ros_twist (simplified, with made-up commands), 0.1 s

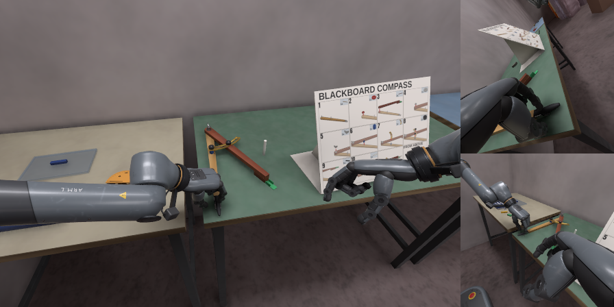R 361 -304 142, -24 44 -87, 87 49 1, 36, tips 17 10 124, 27 82 125, 6 44 75, -13 40 67. L 518 -34 25, 16 -9 -98, -30 94 -14, 12, tips 17 -26 124, 25 -67 125, 6 -44 74, -13 -40 66. Base. Head -10 39. Camera 132 -16 509, 76 -14 -63, -18 -98 0

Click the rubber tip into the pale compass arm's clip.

right_twist: {linear: {x: 0.000, y: 0.000, z: 0.000}, angular: {x: 0.00, y: 0.00, z: 0.00}}
right_gripper: {position: 0.036}
right_thumb: {thumb_x: 0.000, thumb_y: 0.000, thumb_z: 0.000}
right_index: {index_x: 0.000, index_y: 0.000, index_z: 0.000}
right_middle: {middle_x: 0.000, middle_y: 0.000, middle_z: 0.000}
right_ring: {ring_x: 0.000, ring_y: 0.000, ring_z: 0.000}
left_twist: {linear: {x: 0.003, y: -0.001, z: -0.033}, angular: {x: 0.00, y: 0.00, z: 0.00}}
left_gripper: {position: 0.011}
left_thumb: {thumb_x: 0.000, thumb_y: 0.000, thumb_z: 0.000}
left_index: {index_x: 0.000, index_y: 0.000, index_z: 0.000}
left_middle: {middle_x: 0.000, middle_y: 0.000, middle_z: 0.000}
left_ring: {ring_x: 0.000, ring_y: 0.000, ring_z: 0.000}
cmd_vel: {linear: {x: 0.000, y: 0.000}, angular: {z: 0.00}}
head: {pan: 0.00, tilt: 0.00}
